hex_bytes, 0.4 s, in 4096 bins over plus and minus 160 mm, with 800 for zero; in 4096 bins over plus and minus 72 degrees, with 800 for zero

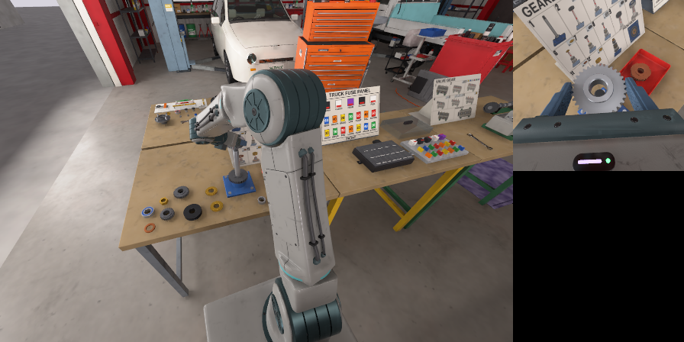R -88 456 650, 32 65 69, 91 0 -42, 80. Camera 723, 0 69 72, 100 0 0

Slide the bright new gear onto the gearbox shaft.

6C47F590B8008008005D6
